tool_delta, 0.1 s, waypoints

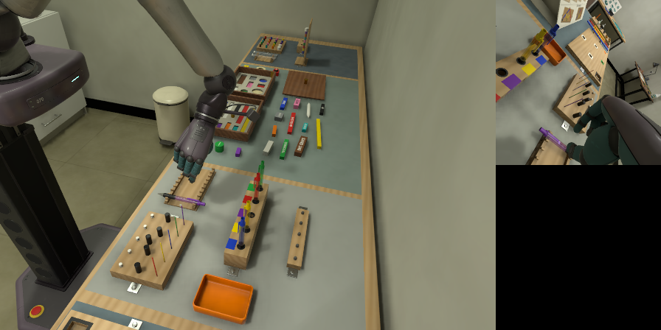R -104 538 596, -21 98 5, -25 0 -97, 8, tips 15 31 125, 16 63 125, 7 44 74, -10 40 66, -22 39 59. Base. Camera 649, 3 64 77, 100 -5 0

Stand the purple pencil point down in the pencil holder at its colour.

R494508554500486500499t500500500i500500500m500500499r500500500l500500500 B500499500
